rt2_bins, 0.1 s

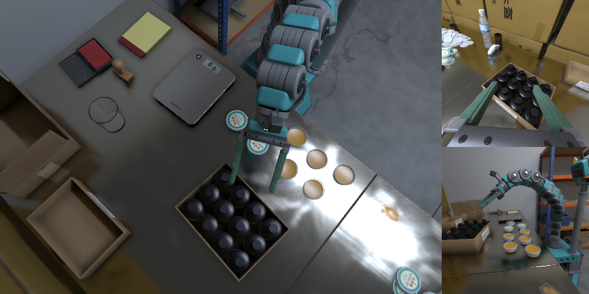R 647 309 984, 74 39 -55, 46 -89 0, 80. Camera 793 341 1653, -23 -20 -95, -67 74 1

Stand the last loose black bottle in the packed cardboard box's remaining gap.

1 128 128 128 128 128 128 1
